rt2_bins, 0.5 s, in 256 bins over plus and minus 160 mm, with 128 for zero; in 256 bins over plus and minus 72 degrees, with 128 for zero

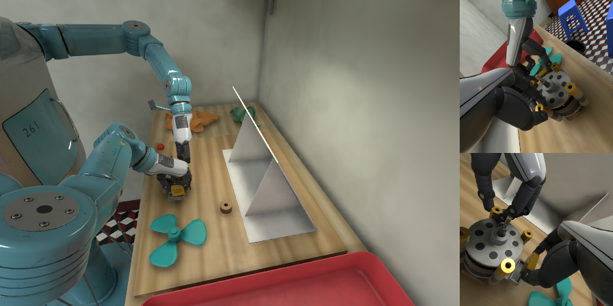R 428 -72 84, 0 12 -99, 100 -3 0, 18, tips 15 23 124, 15 69 125, 6 44 64. L 453 31 111, 0 0 -100, -8 100 0, 7, tips 15 -35 124, 24 -57 125, 6 -57 125. Base. Camera 482 -548 547, 16 79 -60, 98 -20 1

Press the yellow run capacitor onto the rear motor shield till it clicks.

0 122 132 128 129 127 127 247 128 128 128 128 128 128 128 128 128 128 128 128 128 128 128 255 128 128 128 128 128 128 128 128 128 128 128 128
